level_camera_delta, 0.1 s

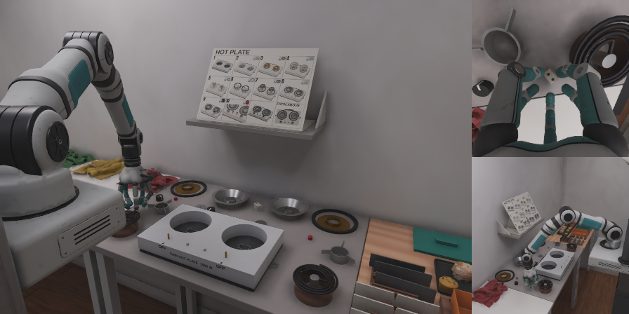R -382 559 1065, 0 99 -13, -100 0 -6, 43, tips 0 -30 146, 28 -9 146, 18 24 147, -17 24 147, -28 -9 147. Base. Camera 609, 0 33 94, 100 1 0

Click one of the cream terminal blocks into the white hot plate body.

R500508499500498500499t500501500i500501500m500500500r500500500l500500500
